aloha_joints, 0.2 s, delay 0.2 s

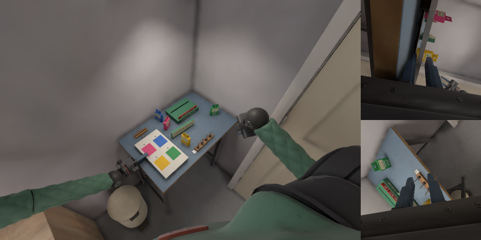R joints -24 38 15 132 26 -87 114, 488 -512 1014, 38 -18 -91, -90 14 -41, 27. L joints 49 32 -109 83 57 35 85, 650 -27 803, 37 -92 -9, 3 -9 100, 18. Torso joints 938. Base. Head -23 49. Camera 131 -32 1693, 60 -25 -76, -39 -92 0
[0.857, 0.565, -1.907, 1.441, 0.999, 0.615, 1.488, 0.16, -0.427, 0.660, 0.255, 2.303, 0.451, -1.525, 1.990, 0.24, 0.938, 0.000, 0.000, 0.000, -0.396, 0.858]

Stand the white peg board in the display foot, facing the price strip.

[0.854, 0.546, -1.923, 1.410, 0.996, 0.700, 1.492, 0.16, -0.427, 0.659, 0.255, 2.303, 0.451, -1.525, 1.990, 0.24, 0.938, 0.000, 0.000, 0.000, -0.397, 0.858]
